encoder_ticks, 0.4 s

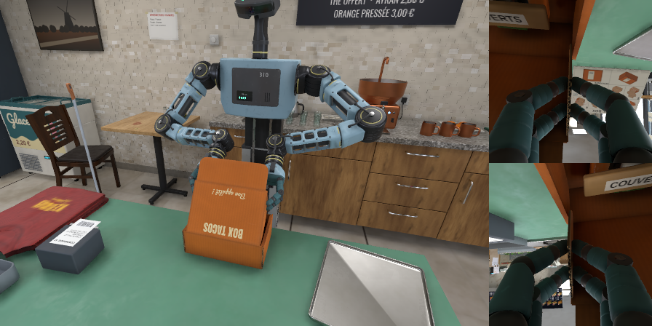R joints 32 31 -72 116 -17 -83 -7, 499 -77 944, 85 -6 -53, 10 99 6, 0, tips 18 -7 130, 19 7 130, -19 8 130, -19 -6 130. L joints 59 47 -98 123 -5 -78 12, 498 144 946, 84 5 -53, -9 99 -5, 0, tips 18 5 130, 19 -8 130, -19 -9 130, -19 4 129. Torso joints 772. Base. Camera 1120 253 1364, -88 -25 -41, -29 96 2
2417,2396,1229,3363,1859,1104,1968,0,18,-7,130,19,7,130,-19,8,130,-19,-6,130,2717,2588,931,3446,1994,1156,2184,0,18,5,130,19,-8,130,-19,-9,130,-19,4,129,772,0,0,2048

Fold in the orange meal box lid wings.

2328,2378,1096,3214,1434,1152,2222,0,18,4,125,19,-8,123,-19,-8,122,-19,8,123,2583,2510,805,3290,1555,1070,2409,0,18,-4,126,19,7,123,-19,3,124,-19,-7,124,772,0,0,2048
